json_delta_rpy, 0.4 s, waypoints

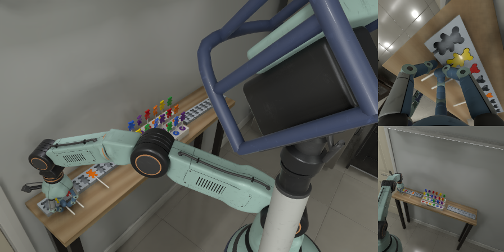R 599 315 19, 0 0 -100, 44 -90 0, 11, tips 0 -17 147, -6 -3 134, -15 9 147. Base. Camera -62 537 908, 44 -63 -64, -77 -63 9

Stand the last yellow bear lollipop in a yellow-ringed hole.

{"arm": {"position": {"x": -0.3, "y": 0.1, "z": 0.3}, "grip": 0.00, "thumb": {"thumb_x": 0.0, "thumb_y": 16.2, "thumb_z": -4.1}, "index": {"index_x": -0.4, "index_y": -0.1, "index_z": 0.1}, "middle": {"middle_x": 17.6, "middle_y": -10.4, "middle_z": -8.2}}}
